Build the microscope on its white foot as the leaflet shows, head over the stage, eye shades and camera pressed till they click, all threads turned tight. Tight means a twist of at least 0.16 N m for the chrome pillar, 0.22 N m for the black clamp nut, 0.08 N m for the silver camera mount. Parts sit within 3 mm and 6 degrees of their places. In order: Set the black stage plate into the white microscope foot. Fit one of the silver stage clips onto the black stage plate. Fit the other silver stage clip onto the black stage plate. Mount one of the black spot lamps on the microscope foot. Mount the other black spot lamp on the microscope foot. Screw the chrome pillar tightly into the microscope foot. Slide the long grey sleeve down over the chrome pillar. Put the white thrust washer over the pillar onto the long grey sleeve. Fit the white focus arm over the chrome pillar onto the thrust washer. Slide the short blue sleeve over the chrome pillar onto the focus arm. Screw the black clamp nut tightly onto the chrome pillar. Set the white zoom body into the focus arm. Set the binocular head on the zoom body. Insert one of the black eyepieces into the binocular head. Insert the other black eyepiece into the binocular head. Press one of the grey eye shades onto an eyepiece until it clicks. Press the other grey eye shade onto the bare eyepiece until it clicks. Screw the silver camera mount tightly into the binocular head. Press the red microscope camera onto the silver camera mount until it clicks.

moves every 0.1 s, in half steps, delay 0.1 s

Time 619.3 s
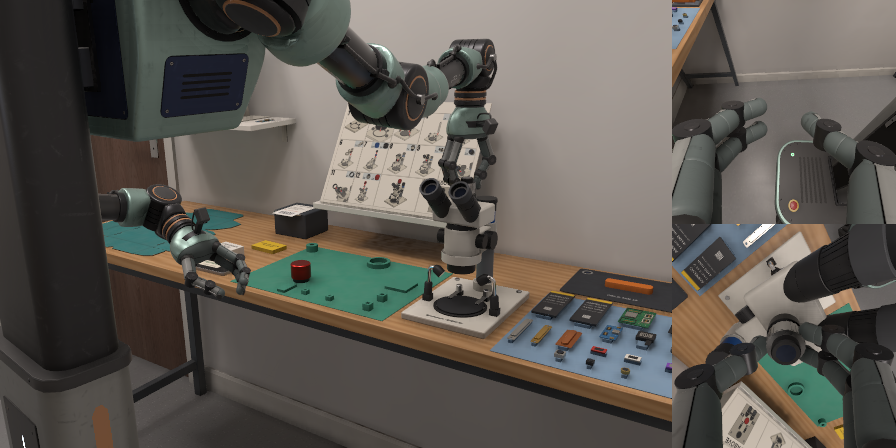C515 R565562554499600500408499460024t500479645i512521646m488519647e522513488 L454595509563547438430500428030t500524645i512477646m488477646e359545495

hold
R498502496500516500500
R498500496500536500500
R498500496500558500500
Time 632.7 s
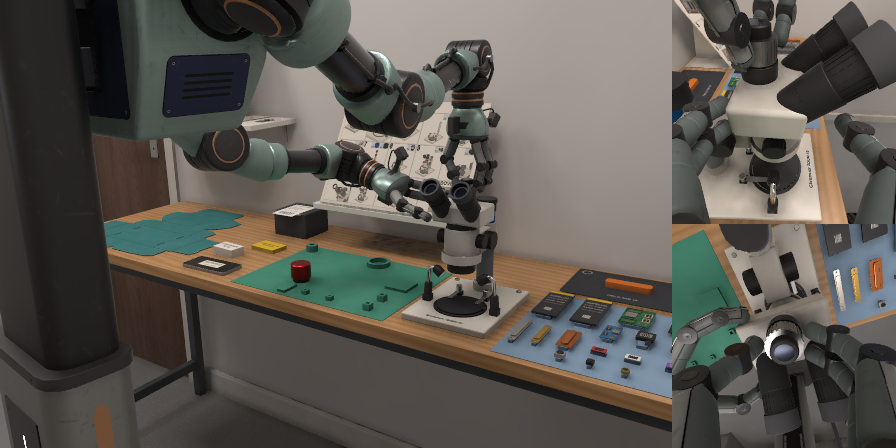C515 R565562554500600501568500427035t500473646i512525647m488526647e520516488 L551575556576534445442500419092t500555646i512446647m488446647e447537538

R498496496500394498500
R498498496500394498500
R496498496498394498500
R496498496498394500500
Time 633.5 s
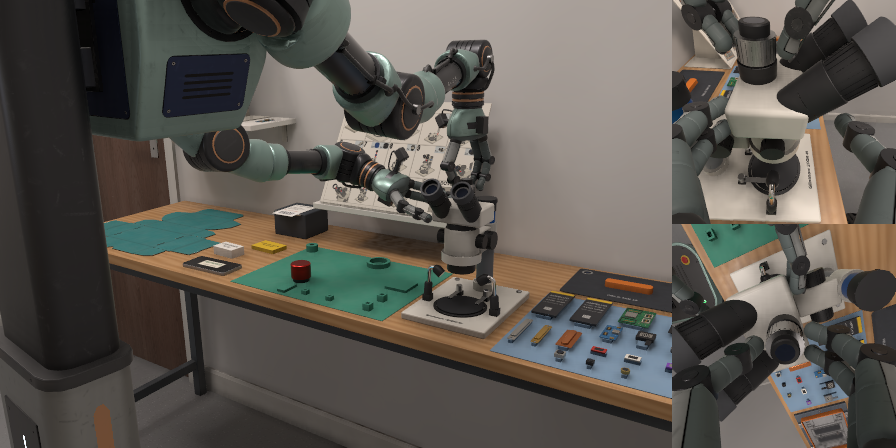C515 R565562554500600501574499567036t500473646i512526647m488526647e520516487 L551576556576534445442500419092t500555646i512446647m488446647e447537538

R498498496498392498500
R498498498500392500500
R498498498500392500500
R500496498498394500500
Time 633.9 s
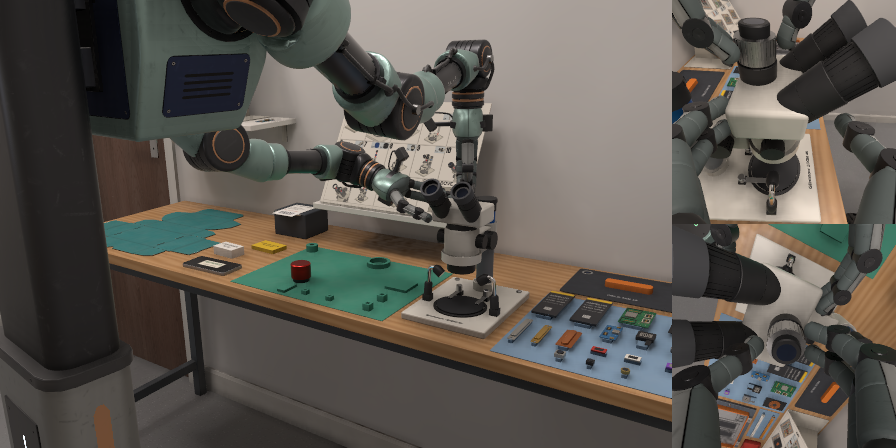C515 R565562553500600501507499600036t500473646i512526647m488526647e520516487 L551576556576534445442500419092t500555646i512446647m488446647e447537538

R500498498498394498500
R500498498500394498500
R498498498500392500500
R498496498500392500500
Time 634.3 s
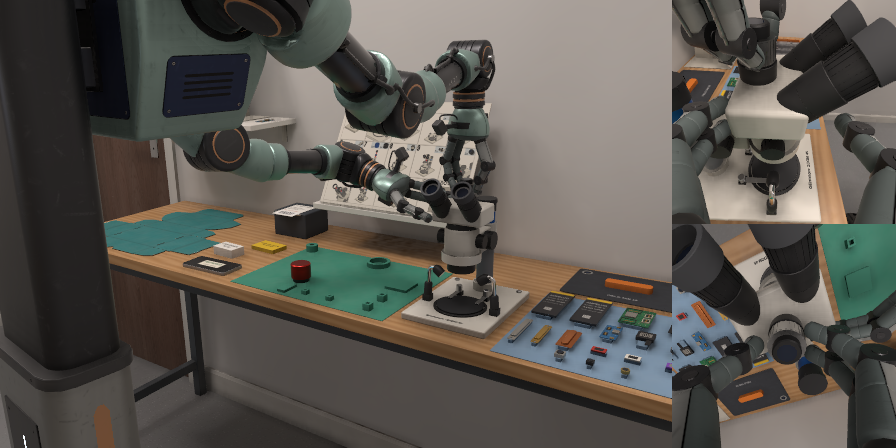C515 R565562554501600501436500576036t500473646i512526647m488526647e521516487 L551576556576534445442500419092t500555646i512446647m488446647e447537538

R498496498500394498500
R498498498498394498500
R498498498498416498500
R498498498500460500500
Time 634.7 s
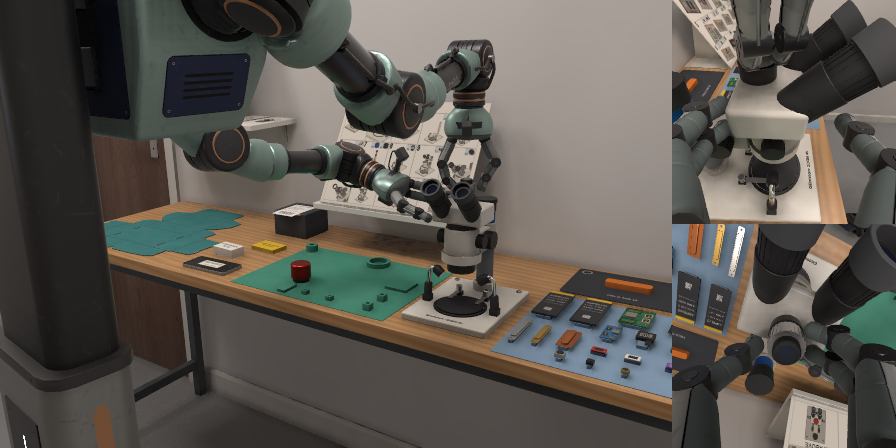C515 R565562554501600501400500508036t500473646i512526647m488526647e521515488 L551576556576534445442500419092t500555646i512446647m488446647e447537538

R496498498500488500500
hold
hold
R498500498500504500500t500506500i500495500m500494500
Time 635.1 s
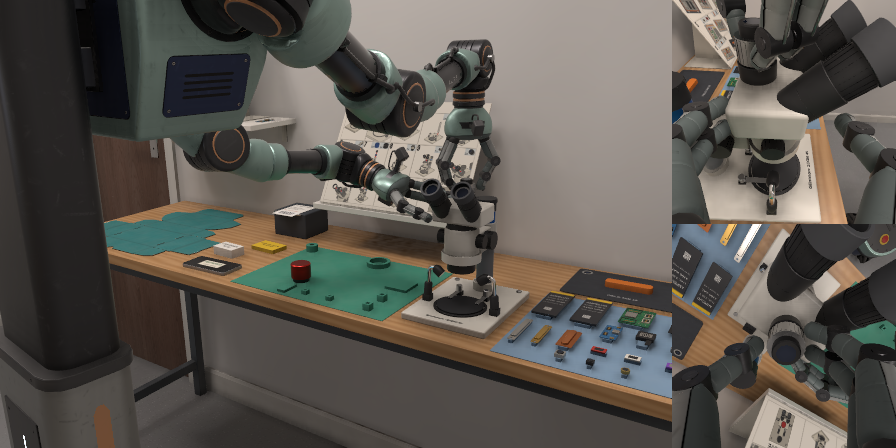C515 R565562554501600500401501490036t500473646i512526647m488526647e521515488 L551576556576534445442500419092t500555646i512446647m488446647e447537538

R496502498502508500500
R498500496502514500500i500495500m500494500
R498498496500524500500t500503500i500495500m500494500
R498498496500554502500t500504499i500498500m500497499
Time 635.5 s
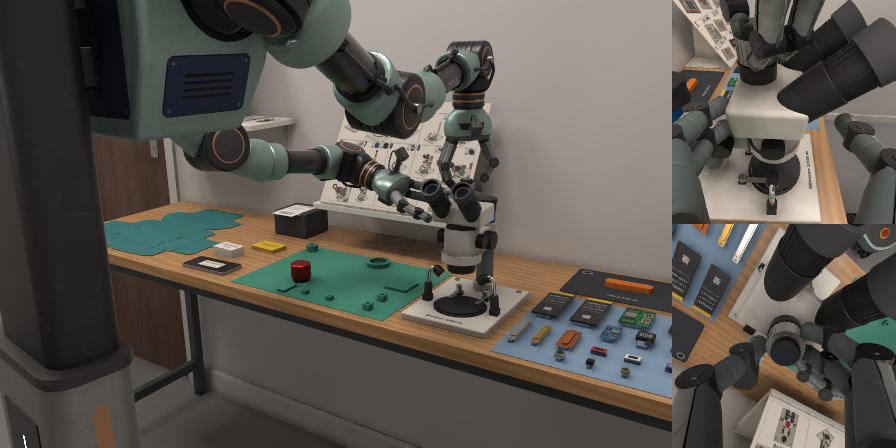C515 R565562554501600501400501495027t500478646i512522647m488522647e521516487 L551576556576534445442500419092t500555646i512446647m488446647e447537538

R498498496500586502500t500509497i500495498m500493497
R498498496500604500500t500514495i500492497m500490496
R498498496500608500500t500514495i500491497m500489496
R496498496502606500500t500514495i500490497m500488496
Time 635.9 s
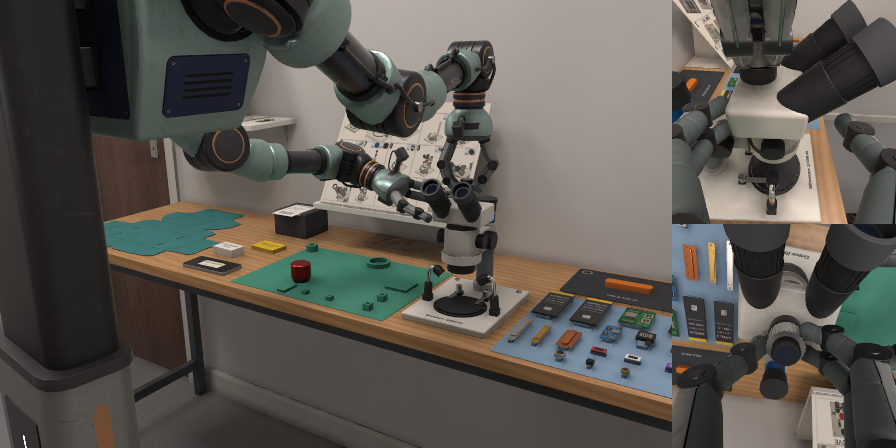C515 R565562554500600500412500548025t500479646i512521647m488521647e521515488 L551576556576534445442500419092t500555646i512446647m488446647e447537538

R496496496502606500500
R496496498502610500500
R496498498502608502500
R496496498502610502500
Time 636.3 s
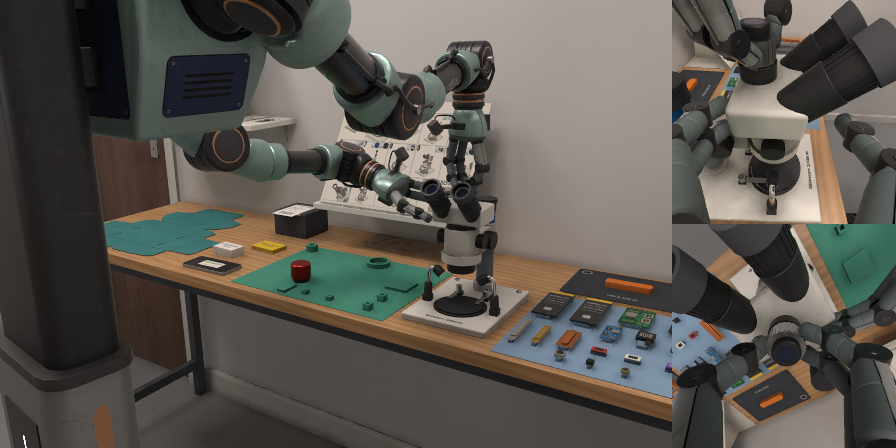C515 R565563553501600501470500595024t500479645i512521646m488521647e520516487 L551576556576534445442500419092t500555646i512446647m488446647e447537538

R496496498500608500500
R496496498500608500500
R498496498502608500500
R498496498502606500500
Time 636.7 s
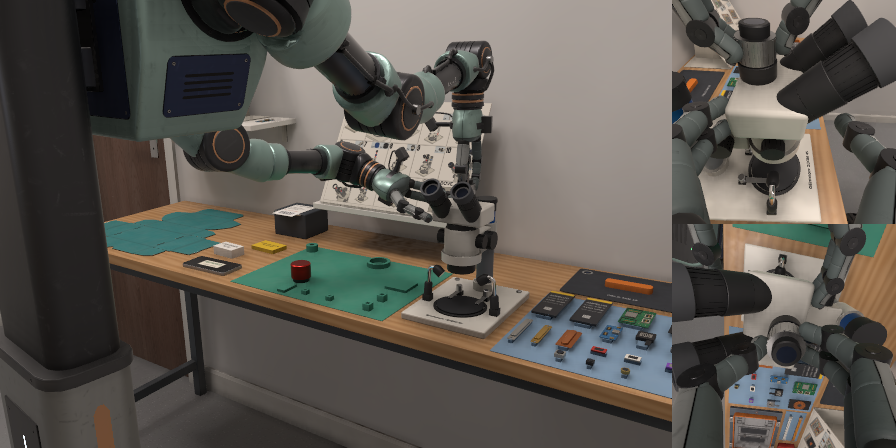C515 R565563554500600500547499588024t500479645i512521646m488521647e520516487 L551576556576534445442500419092t500555646i512446647m488446647e447537538

R498496498502606502500
R496496500502610502500
R498496498500610500500
R498496498500608500500
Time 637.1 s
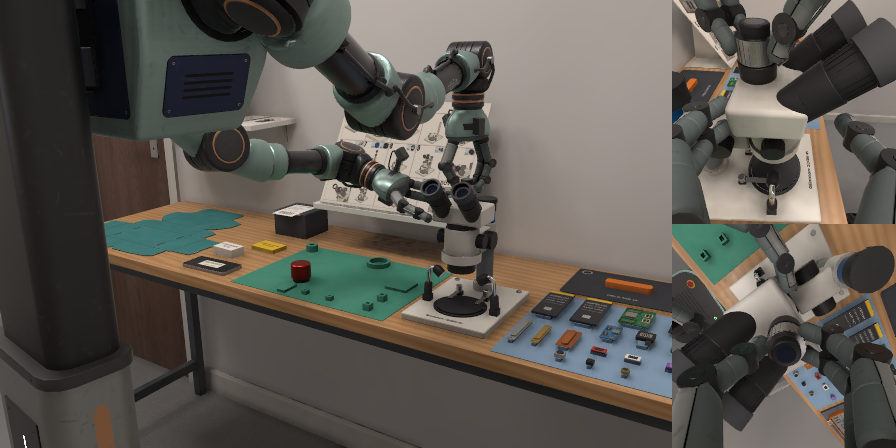C515 R565563554500600501595500531024t500479645i512521646m488521647e520516487 L551576556576534445442500419092t500555646i512446647m488446647e447537538

R498496498500608500500
R498496498502606500500
R498496498502608500500
R498496498502608500500
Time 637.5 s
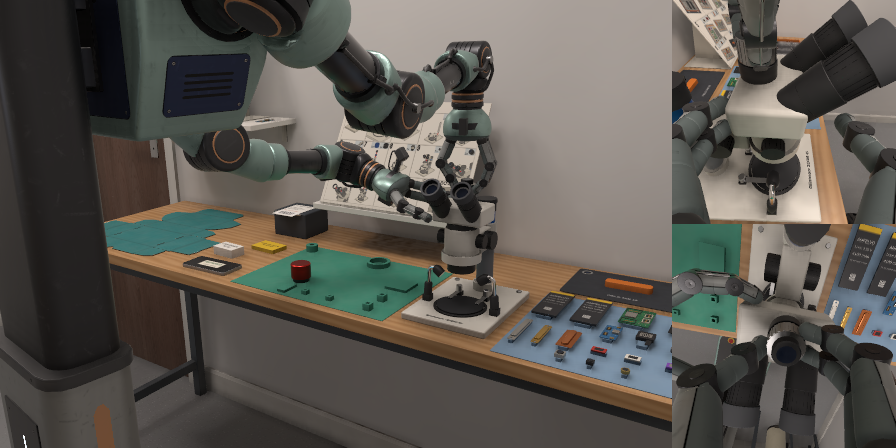C515 R565563554500600501589500455024t500479645i512521646m488521647e520516488 L551576556576534445442500419092t500555646i512446647m488446647e447537538

R498496498500608502500
R498496498500608502500
R500496498500606500500
R500496498502606500500
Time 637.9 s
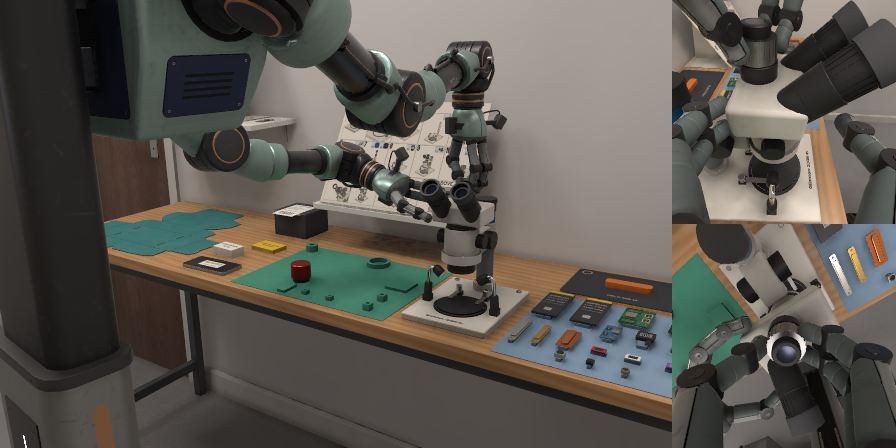C515 R565563554500600500531500405024t500479645i512521646m488521647e521515488 L551576556576534445442500419092t500555646i512446647m488446647e447537538

R498496496502600500500
R498496496500564500500
R498496498500524500500
hold
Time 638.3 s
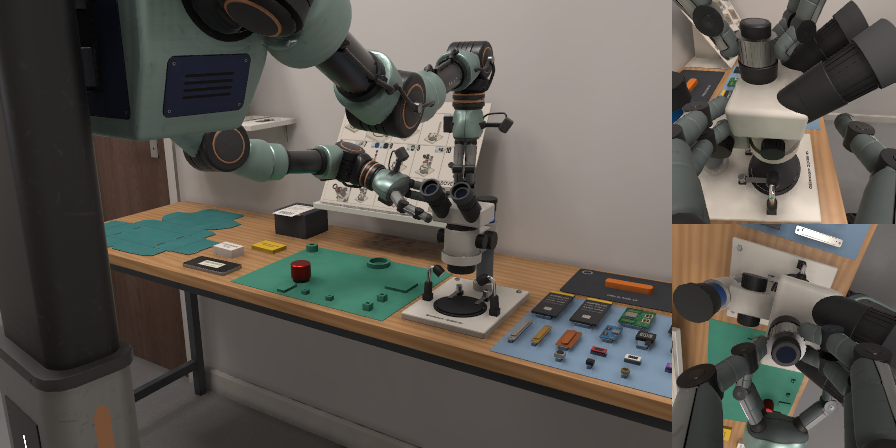C515 R565563554500600501467501406024t500479645i512521646m488521647e521515488 L551576556576534445442500419092t500555646i512446647m488446647e447537538

hold
R496496496500496500500t500510497i500492498m500491498 Lm500501500
R496496496500492500500t500503499i500497499m500497499
R496496498500484500500t500499500i500501500m500501500
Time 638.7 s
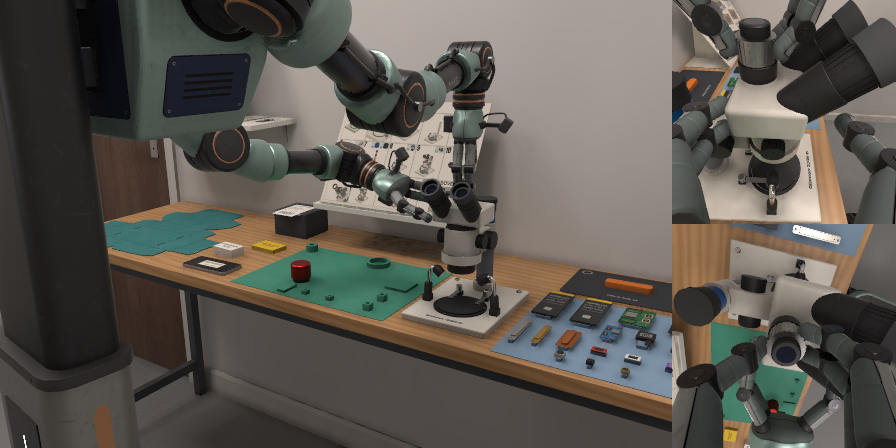C515 R565563554500600501465501406024t500479645i512521646m488521647e521515488 L551576556576534445442500419092t500555646i512446647m488446647e447537538

R498496498500472500500t500498500i500502500m500502500
R498498498500440498500t500497500i500504500m500504500
R496498496500412498500t500496500i500504500m500504500
R494498495500396500500i500503500m500504500
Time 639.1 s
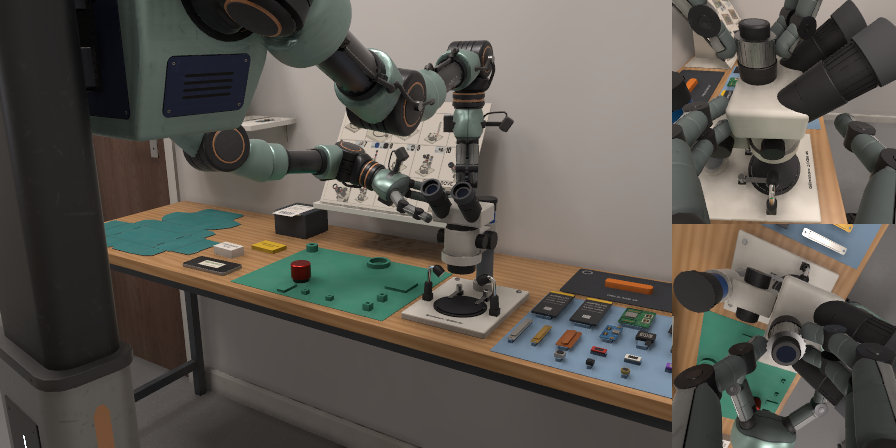C515 R565562554500600501488501401029t500477646i512523647m488523647e521515488 L551576556576534445442500419092t500555646i512446647m488446647e447537538

R496498496498392500500m500502500
R498498496498392498500
R496498498500394498500
R496498498500392500500
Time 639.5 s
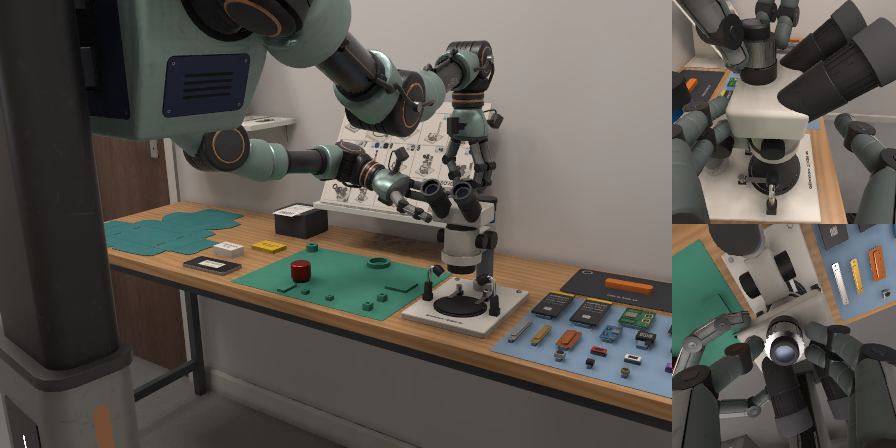C515 R565562554500600500560500420036t500474646i512526647m488526647e521515488 L551576556576534445442500419092t500555646i512446647m488446647e447537538

R496498496500392500500
R498496496500394498500
R498498496500394498500
R498498496500392500500
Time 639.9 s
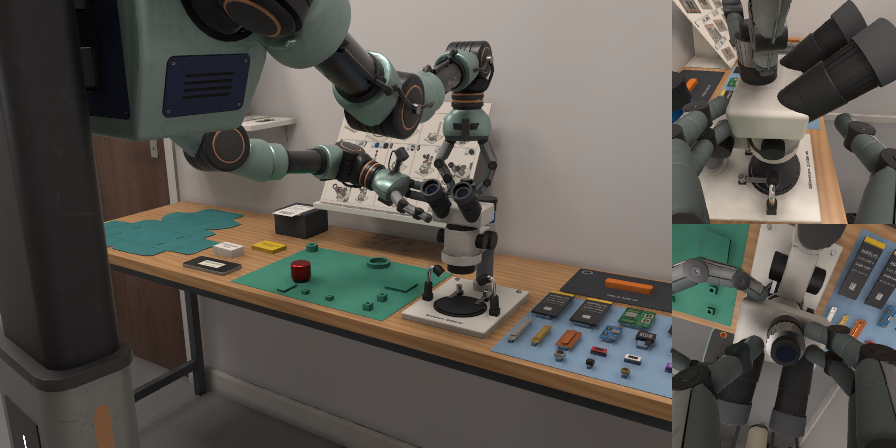C515 R565562554500600501599500485036t500473646i512526647m488526647e520516487 L551576556576534445442500419092t500555646i512446647m488446647e447537538

R498498496498392500500
R498496496498392498500
R498496496500394498500
R498498496500394500500
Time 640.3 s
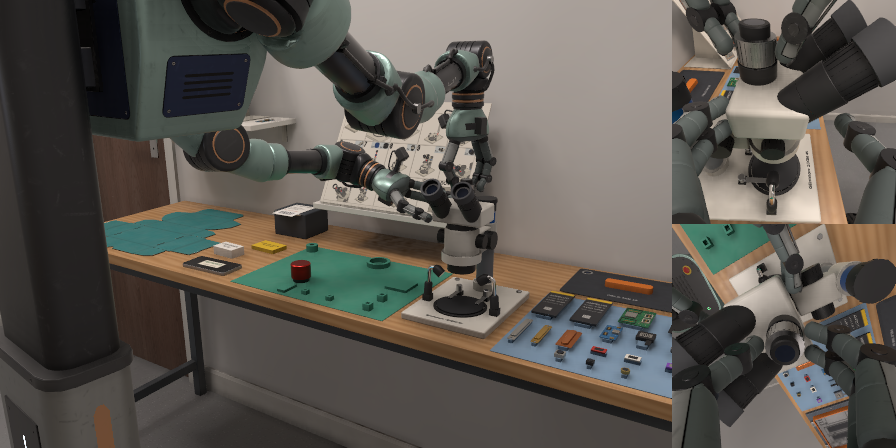C515 R565562554500600500581499559036t500473646i512526647m488526647e520516487 L551576556576534445442500419092t500555646i512446647m488446647e447537538

R498498496500392500500
R500498498500392498500
R500498498500392498500
R498498498498394498500
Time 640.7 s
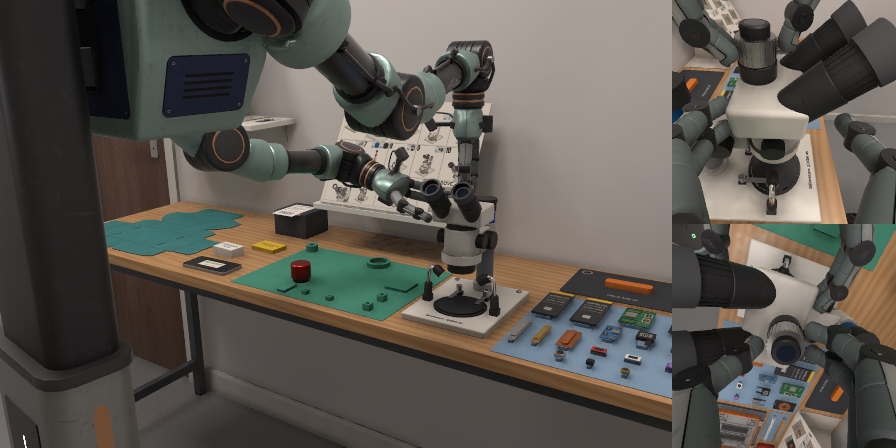C515 R565562554500600501516499599036t500473646i512526647m488526647e520516487 L551576556576534445442500419092t500555646i512446647m488446647e447537538

R498498498498392498500
R498498498498394500500
R498496498500392500500
R500496498500394500500
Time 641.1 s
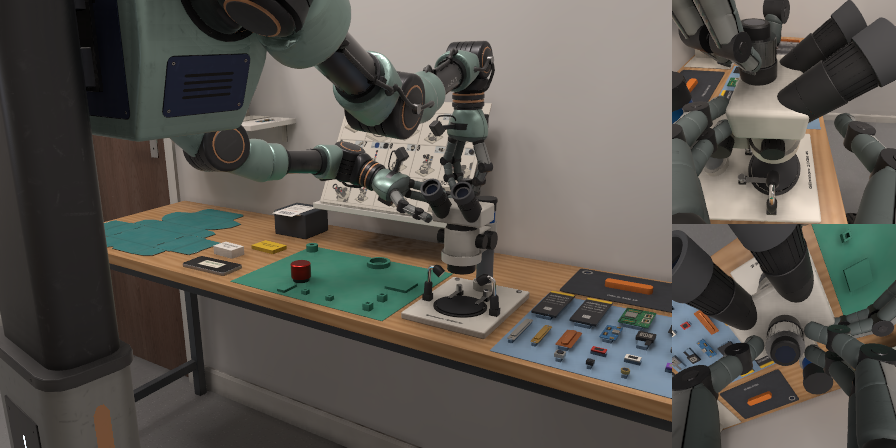C515 R565563554500600500443500582036t500473646i512526647m488526647e521516487 L551576556576534445442500419092t500555646i512446647m488446647e447537538

R498498498500396498500
R498498498500392498500
R498498498498400498500
R498498498500434500500
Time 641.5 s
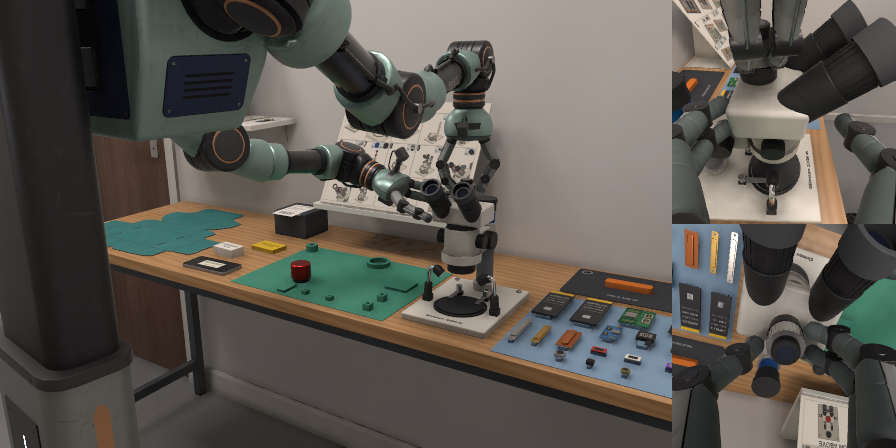C515 R565562554500600501402500519036t500473646i512526647m488526647e521516487 L551576556576534445442500419092t500555646i512446647m488446647e447537538

R498498498500476500500
hold
hold
hold
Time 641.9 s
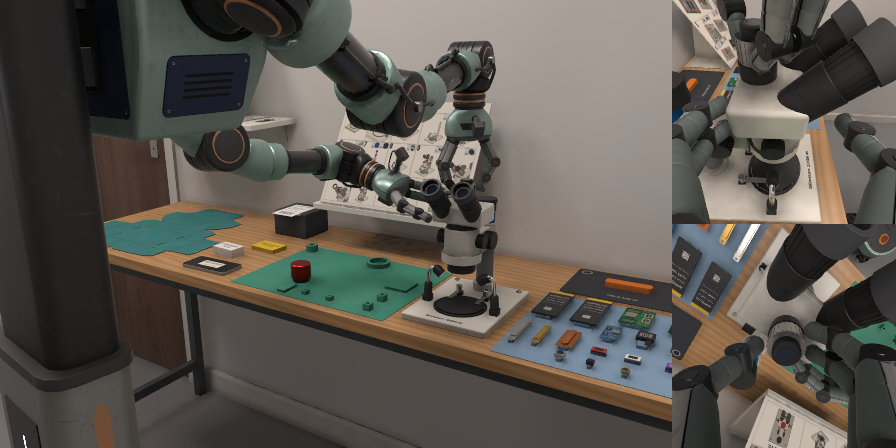C515 R565562554500600501401500490036t500473646i512526647m488526647e521515488 L551576556576534445442500419092t500555646i512446647m488446647e447537538

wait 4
R496500498500502500500t500506500i500495500m500494500
R496500498500506500500
R496500496500512500500t500506500i500495500m500494500
R498498496500522500500t500501500i500495500m500494500
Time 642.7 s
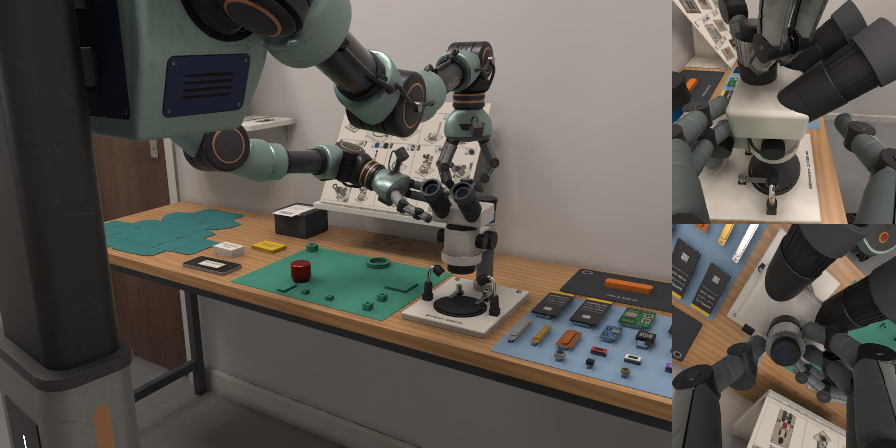C515 R565563554500600500400500492029t500477646i512523647m488523647e521515488 L551576556576534445442500419092t500555646i512446647m488446647e447537538

R498498496500554500500t500502499i500499500m500498499
R498498496502586500500t500508497i500496498m500494498
R498498496502604500500t500514495i500492497m500491496
R498498496500606500500t500517494i500488496m500487496
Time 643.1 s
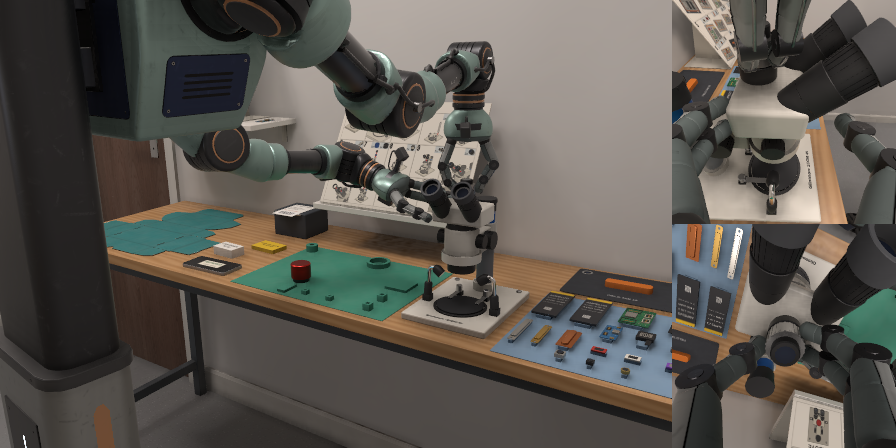C515 R565563554500600501404500529026t500478646i512521647m488521647e521516487 L551576556576534445442500419092t500555646i512446647m488446647e447537538

R496496496500606502500
R496496498502608500500
R496496498502606500500
R496496498502606500500m500488496
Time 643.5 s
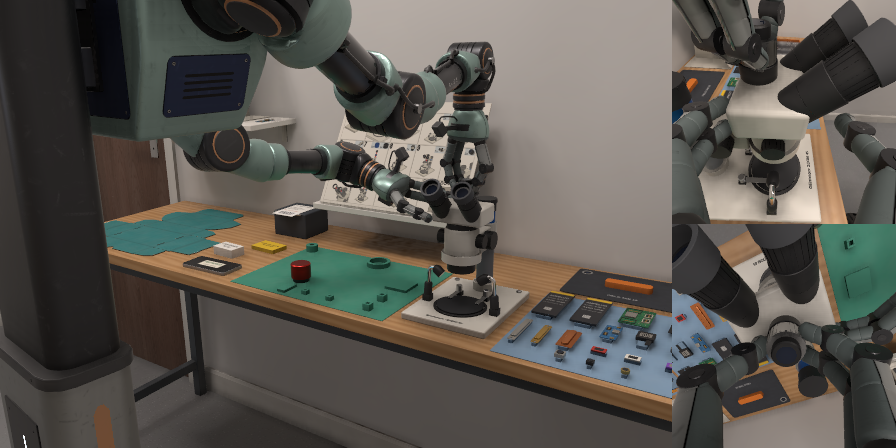C515 R565563554500600500452500588024t500479645i512521646m488520647e520516487 L551576556576534445442500419092t500555646i512446647m488446647e447537538

R496496498502606502500
R496496498500606502500
R496496498500608500500
R496496498500606500500
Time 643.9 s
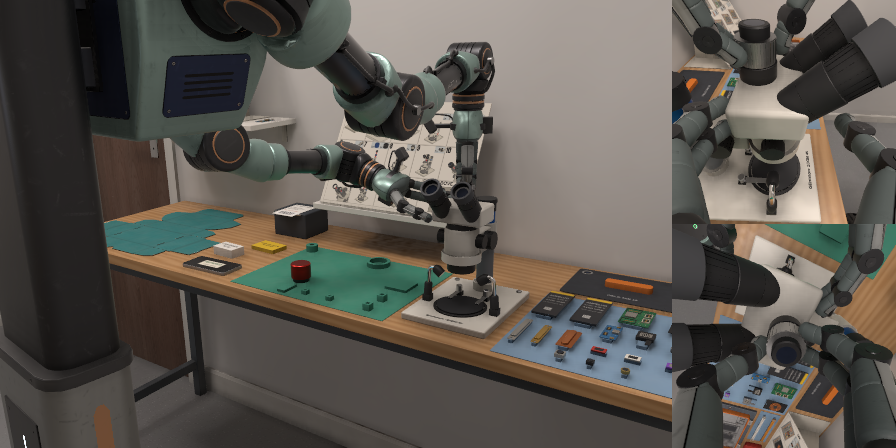C515 R565563553500600501527500596024t500479645i512521646m488520647e520516487 L551576556576534445442500419092t500555646i512446647m488446647e447537538

R496496498502606500500
R498496498502606500500
R498496498502606500500
R498496500502604500500
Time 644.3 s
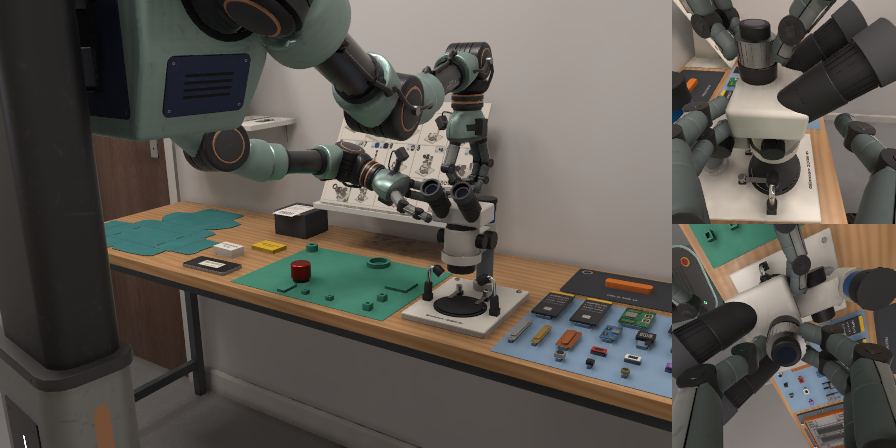C515 R564563554500600500587499549024t500479645i512521646m488520647e520516487 L551576556576534445442500419092t500555646i512446647m488446647e447537538

R498496500502604500500
R498496500500608500500
R498496498500608502500 Lm500501500
R498496498502600500500
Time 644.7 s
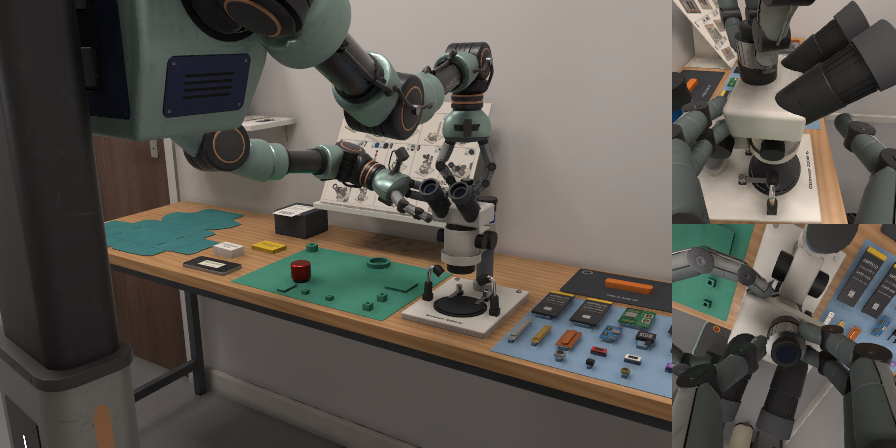C515 R564563554500600500597500476024t500479645i512520646m488520647e520516488 L552576556576534445442500419093t500555646i512445647m488445646e447537538

R500496498502566500500 Li500503500
R498496496500528500500i500493497m500486495 Lm500505500
R496496496 Li500504500
Lm500506501
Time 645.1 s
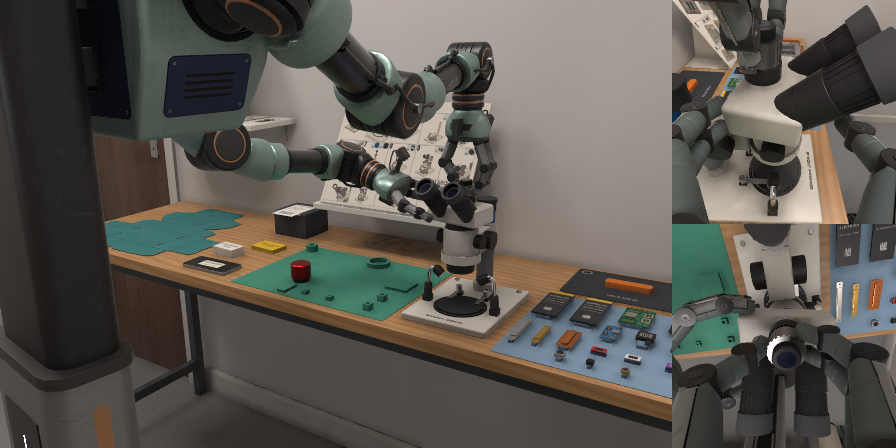C515 R565563554500600501575500434023t500480645i512517646m488522647e520516488 L552575556576534445441500419094t500555646i512444646m488443646e447537538

Li500504500m500506501
Lm500506501
R498498498500490500500 Lm500506501
R498498496500470500500 Lm500507501
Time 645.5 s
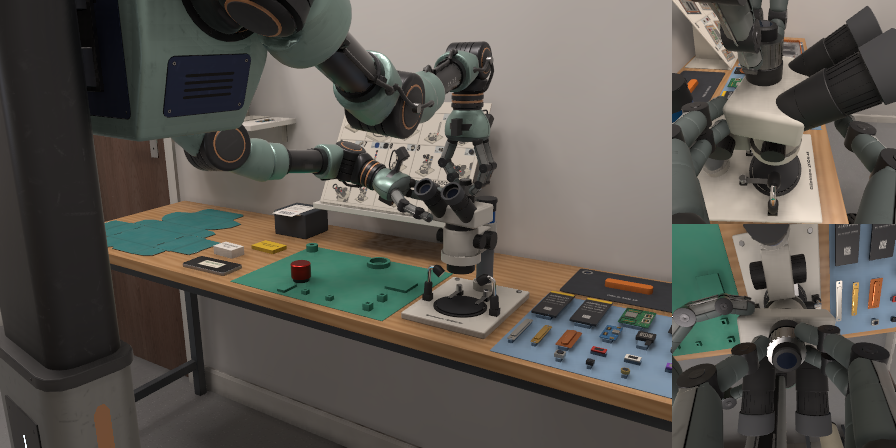C515 R565563554500600500575500434023t500480645i512517645m488522647e520516488 L552575556576534445442500419093t500555646i512446646m488444646e447537538

R496496496500466498500
R496496496 Li500503501m500506500
R496498496500494500500 Li500501501
R498498496 Li500499500
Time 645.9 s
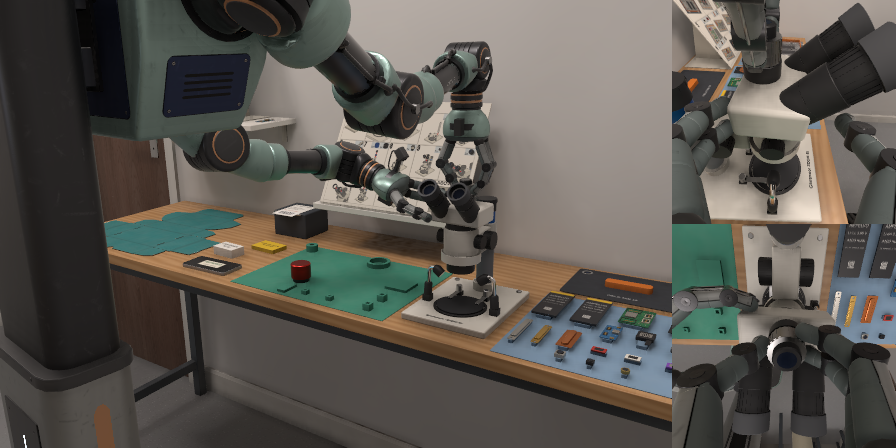C515 R564563554501600500586500448023t500480645i512518646m488522647e520516488 L551576556576534445442500419090t500555646i512448647m488448647e447537538

Li500498500m500503500
Lm500502500
hold
Rt500511496i500496499m500488496 Lm500501500
Rt500504499i500498500m500496499
Rt500499500i500501500m500501500
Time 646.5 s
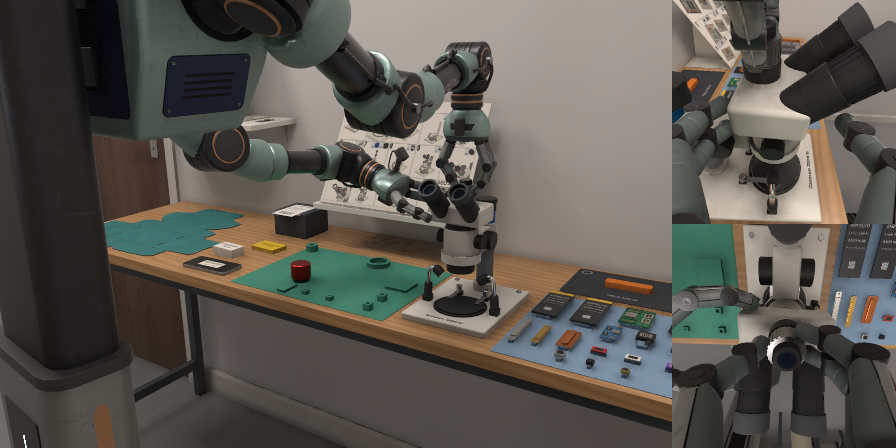C515 R564563554500600500586500449024t500480645i512518646m488522647e520516488 L551576556576534445442500419091t500555646i512446647m488447646e447537538

Rt500498500i500502500m500502500
Rt500497500i500503500m500503500 Lm500501501
Rt500496500i500504500m500504500
Rt500493500i500508500m500504500
Rt500495500i500508500 Lm500501500
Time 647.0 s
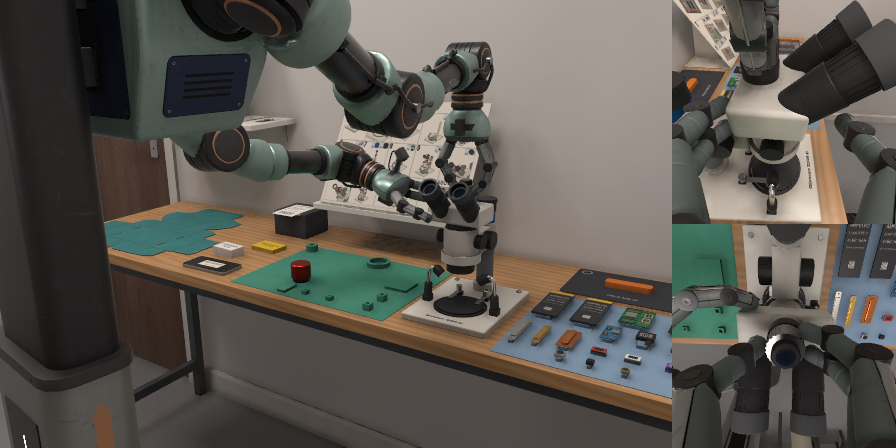C515 R564563554500600500586500449031t500476646i512521646m488525647e520516488 L551576556576534445442500419091t500555646i512446647m488447647e447537538

Ri500505501
hold
hold
Lm500501500
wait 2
Rt500505500i500494500m500494500
hold
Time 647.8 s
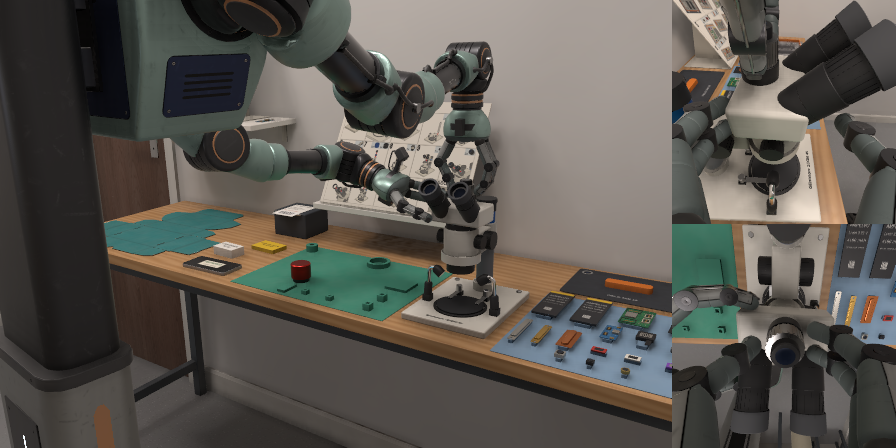C515 R564563554500600500586500449040t500471646i512528647m488528647e520516488 L551576556576534445442500419091t500555646i512446647m488446647e447537538

Rt500505500i500494500m500494500
Rt500505500i500494500m500494500 Lm500500499
Rt500505500i500494500m500494500
Rt500503500i500494500m500499500
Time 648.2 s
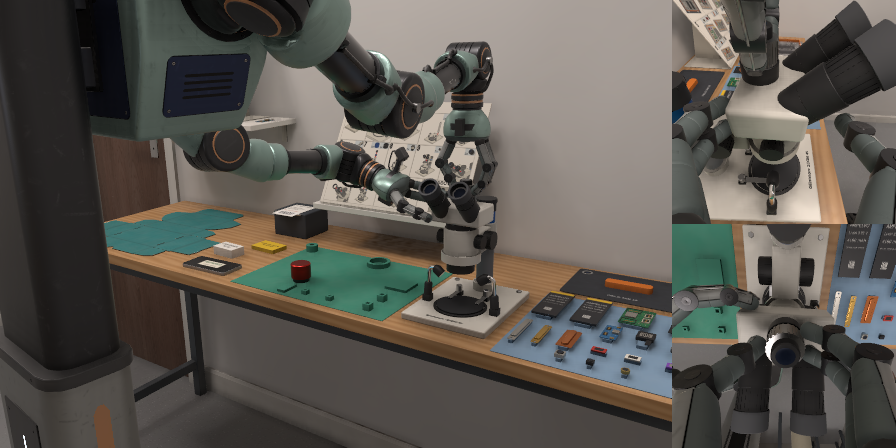C515 R564563554500600500586500449029t500476646i512522647m488522647e520516488 L551576556576534445442500419092t500555646i512446647m488446647e447537538

Rt500503499i500497499m500496499
Rt500509497i500493497m500492497
Rt500515495i500490496m500488496 Lm500500501
Rt500512496i500492497m500490497
Ri500492497
Ri500491497m500490497
Rt500512496
hold
Rm500489497
R498496498500510500500t500513495i500490497
R498496498500524500500
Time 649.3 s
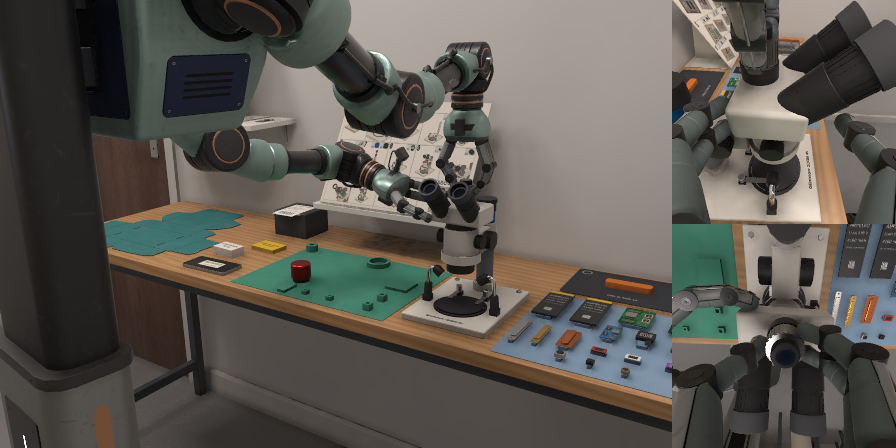C515 R564563554500600500586500449024t500478646i512519647m488520647e520516488 L551576556576534445442500419092t500555646i512446647m488446647e447537538

R498496498502534500500t500514495m500488496
R498496498502538500500t500515494i500488496m500486495
R498496498500532500500t500516494
Li500502500m500503500
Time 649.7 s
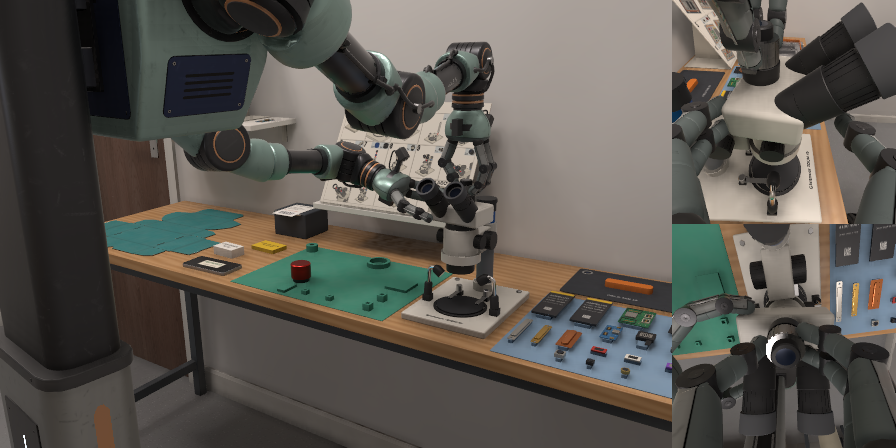C515 R565563554500600501573500432024t500479645i512519647m488521647e520516488 L552576556576534445442500419094t500555646i512444647m488444647e447537538

Ri500490496m500485495 Lm500504500
Li500503500
Lm500504500
R496498498500514500500 Lm500505500
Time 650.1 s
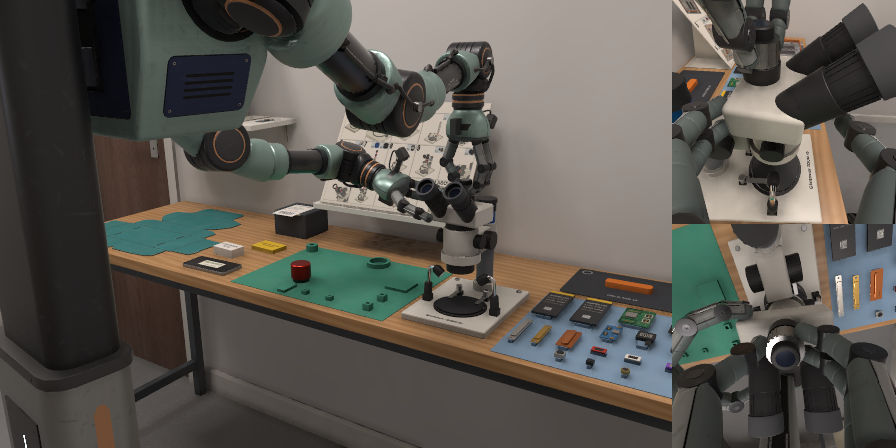C515 R565563554500600500569500427024t500479645i512517646m488521647e521515488 L552576556576534445442500419093t500555646i512445647m488444647e447537538

R496498498500534500500
R496498498500538498500 Li500503500
R496498498502522498500 Lm500505500
Ri500493498m500483495
